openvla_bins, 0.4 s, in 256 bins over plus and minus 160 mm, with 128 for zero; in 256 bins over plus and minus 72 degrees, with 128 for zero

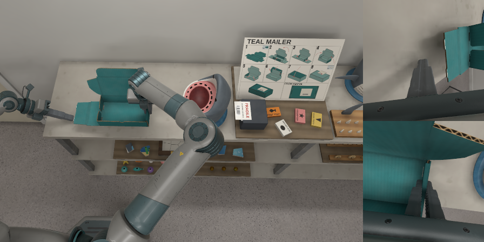R -147 -45 1276, 0 36 93, 100 2 0, 8. L -510 -15 1332, 71 25 66, 71 -29 -65, 0. Base. Camera 1230, 0 -42 -91

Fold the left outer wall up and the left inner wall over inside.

128 128 128 128 128 128 0 143 129 129 128 128 128 0 128 128 128
